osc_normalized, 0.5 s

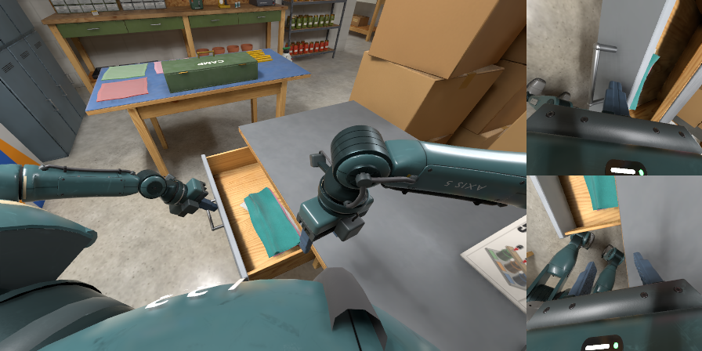R 320 -24 913, 0 1 -100, 70 -71 0, 67. L 414 299 746, 40 -46 -80, 53 -59 61, 0. Base. Head 18 46. Camera 105 26 1281, 66 22 -72, 31 -95 0

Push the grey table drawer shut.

[0.000, 0.000, 0.000, 0.000, 0.000, 0.000, -0.22, 0.189, -0.220, -0.009, -0.137, -0.114, 0.003, 1.00, 0.000, 0.000, 0.000, 0.000, 0.000]
